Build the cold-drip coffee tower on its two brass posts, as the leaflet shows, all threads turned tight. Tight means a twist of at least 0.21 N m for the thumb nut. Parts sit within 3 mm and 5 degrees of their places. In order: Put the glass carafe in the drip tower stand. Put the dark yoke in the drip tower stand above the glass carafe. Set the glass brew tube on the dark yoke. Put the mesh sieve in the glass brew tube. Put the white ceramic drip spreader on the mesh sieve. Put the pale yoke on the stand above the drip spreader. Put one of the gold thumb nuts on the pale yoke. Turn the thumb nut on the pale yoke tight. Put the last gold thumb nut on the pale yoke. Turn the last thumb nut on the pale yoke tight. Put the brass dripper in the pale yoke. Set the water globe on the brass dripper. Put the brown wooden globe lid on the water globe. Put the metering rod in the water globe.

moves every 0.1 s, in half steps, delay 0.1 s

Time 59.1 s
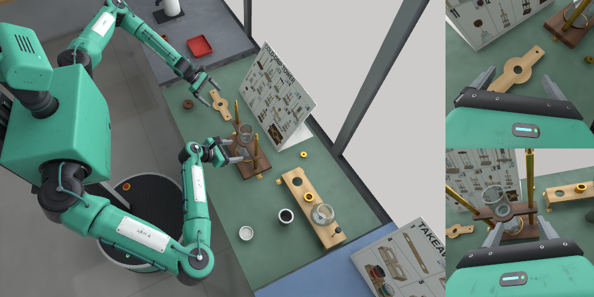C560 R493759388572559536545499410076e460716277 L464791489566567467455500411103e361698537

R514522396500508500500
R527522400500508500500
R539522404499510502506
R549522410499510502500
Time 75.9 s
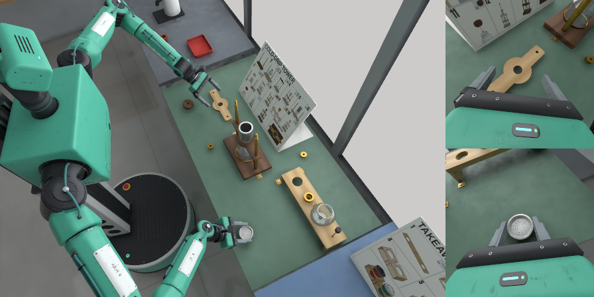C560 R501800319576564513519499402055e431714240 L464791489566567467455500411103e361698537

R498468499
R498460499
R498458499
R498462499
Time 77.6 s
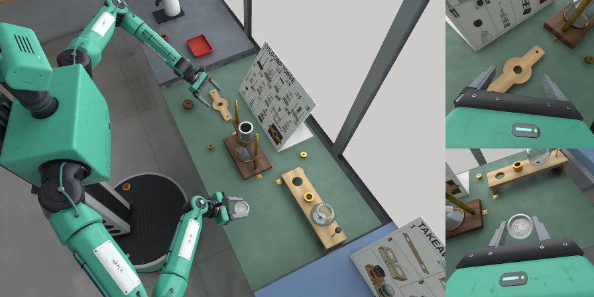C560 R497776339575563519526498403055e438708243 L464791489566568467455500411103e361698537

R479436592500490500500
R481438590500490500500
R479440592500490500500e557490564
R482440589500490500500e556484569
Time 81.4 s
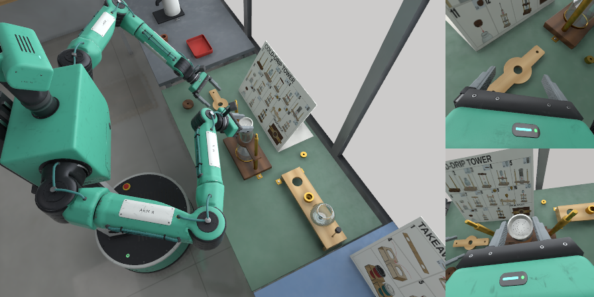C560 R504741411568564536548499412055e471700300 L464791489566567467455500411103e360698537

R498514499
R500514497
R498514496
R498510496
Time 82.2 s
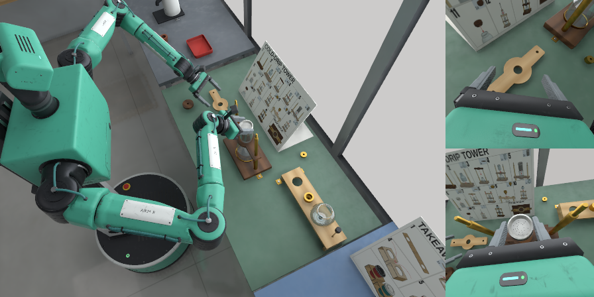C560 R505746412567564536548499412055e471702300 L464791489566567467455500411103e360698537

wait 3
R498500496
hold
hold
R498500499499500502519 L509508492500498500500
R495500496 L521520488
R478492486 L528528486498498499500e534528491
R459482472 L528528486500498497500e533530489
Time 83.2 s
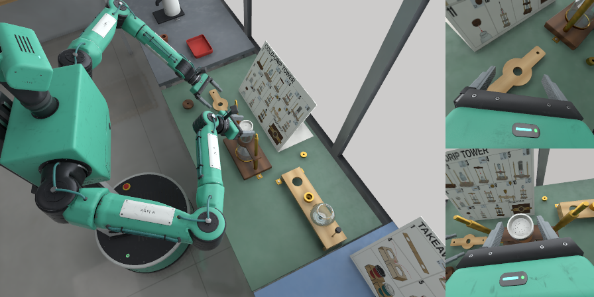C560 R504747412567565536548499412074e471702300 L466794488566568467455500411103e362701537

R444472454 L520528487e528530489
R448468436500504500500 L512528491e524524491
R481466419500510500500 L508524493e522520491
R517466403500514500500 L506520495e518514493
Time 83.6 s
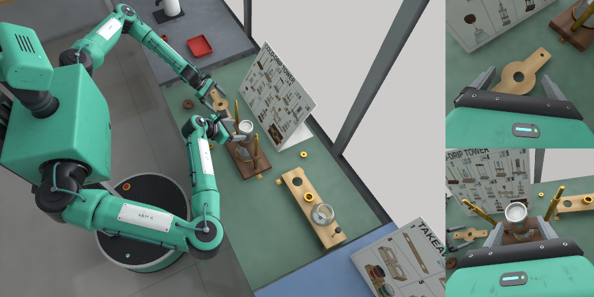C560 R495742403567565535547499412074e469700292 L471800486567567467456500410103e368706535

R537464396500516500500 L504510495
R540468395500516500500 L502506497502498501466
R543468398500516500500
R543466398500516500500 L501504498
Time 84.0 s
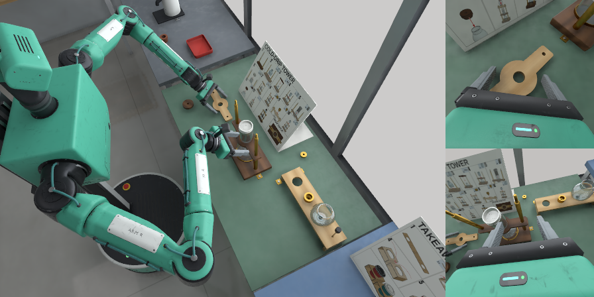C560 R500735382571565528537499407074e464696275 L471802486567567467456500410091e369708534

R542466397498518499500 L501494496
R539468397497518500500 L498480499
R540464395500516500500e455472437 L500464500
R537464396500516500500 L497456500
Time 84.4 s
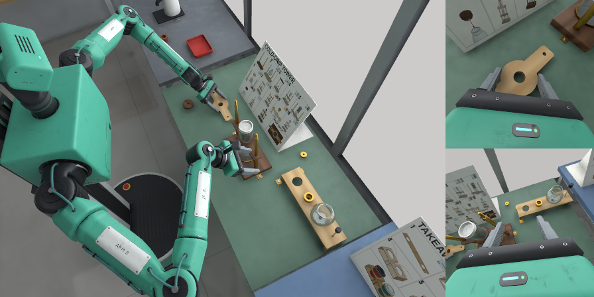C560 R509728360574565519525499403074e455691259 L472801485567567468457500410078e370707534

R536466397500516500500 L496456499
R532472409500514500500 L498462499
R526478432498512499500 L501478498
R517484457498508499500
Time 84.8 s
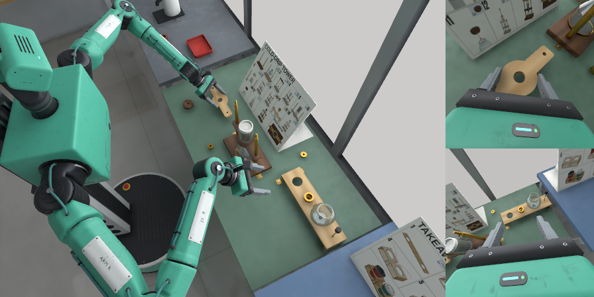C560 R517721339575565511515499401074e445687246 L471792485567567468457500410078e368700536

R508490479
hold
hold
hold
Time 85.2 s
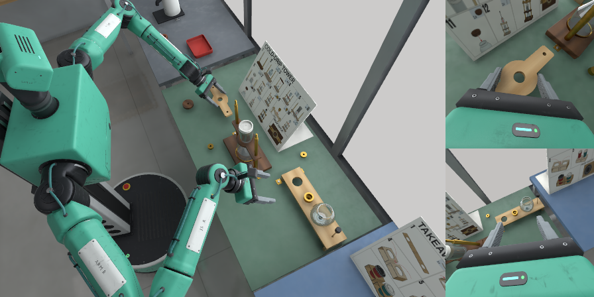C560 R519719333576565508511498401074e443686244 L472792485567567468457500410078e369700536

hold
hold
hold
R497500500 L497498500
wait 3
L493486482
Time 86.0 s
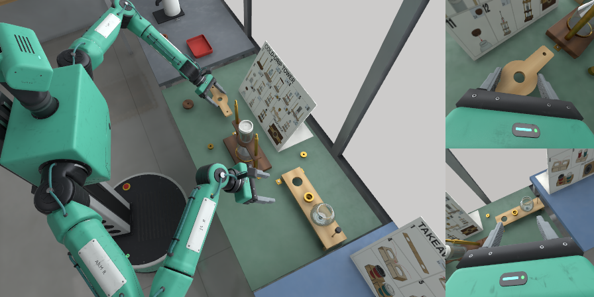C560 R519720334576565508511498401074e443686244 L472792486567567468457500410078e368700536

L486472462
L477458443
L474448428500502497500
L469440417
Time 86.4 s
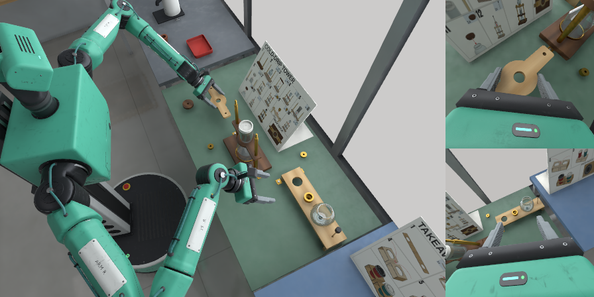C560 R519720334576565508511498401074e443686244 L469787479567567468457500410078e365701536

L467436413
R498498499 L468434412
L469434410
L477434411
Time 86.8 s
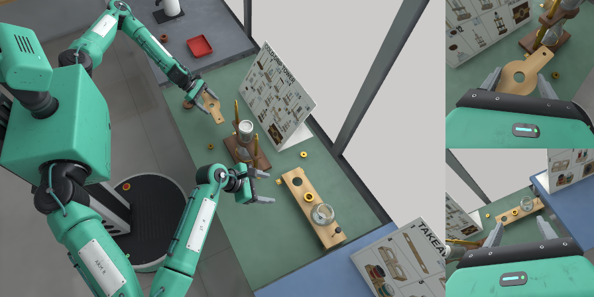C560 R519719333576565508511498401074e443686244 L463774461567567468456501410078e363702536

L484430411
L495426412
L506424418
L521424421e592494473
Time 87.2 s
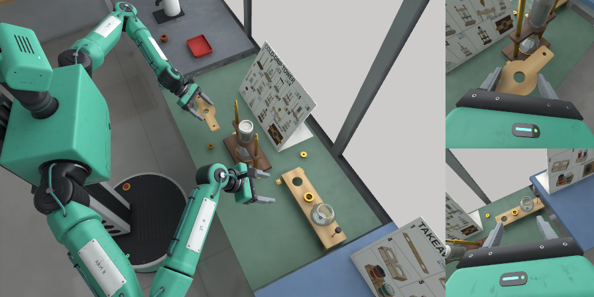C560 R519719333576565508511498401074e443686244 L460760442567567468456500410078e372704535

L535424426500502500500
L548424431
L558424438
L565426446
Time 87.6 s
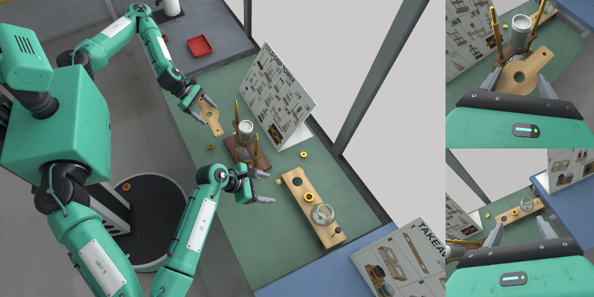C560 R519720333576565508511498401074e443686244 L467744427566567467455500411078e392702528

L571428451
L572430454
L568432456
L561442461
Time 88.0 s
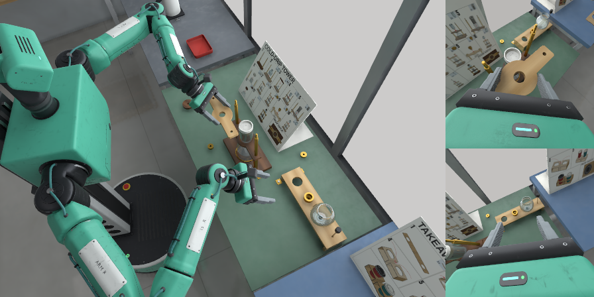C560 R519720333576565508511498401074e443686244 L482729416566567467455500411078e409695519

L549454467
L531480481500502500500
L514506491
L504516498
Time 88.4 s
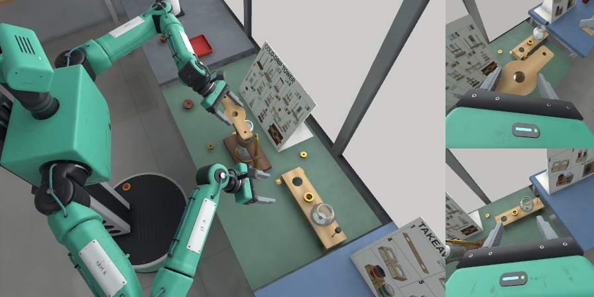C560 R519720333576565508511499401074e443686244 L494720409566568467455500411078e419690511

L499516502
L496510502
hold
hold
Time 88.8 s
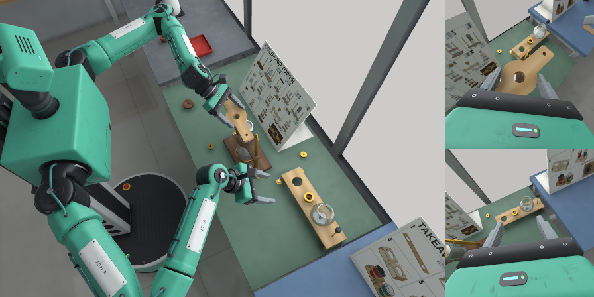C560 R519720333576565508511499401074e443686244 L494724408566567466454500411078e419692510

hold
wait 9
L514500511500498500500
L531504518500496500500
L536506522
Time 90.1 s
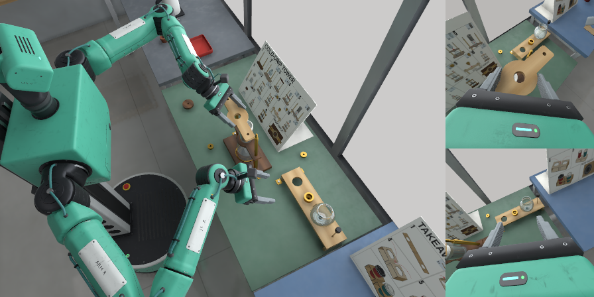C560 R519719333576565508511499401074e443686244 L497724410566567467455500411078e419692510

L530506517497498500500
L520506513
L510508507
L502512504
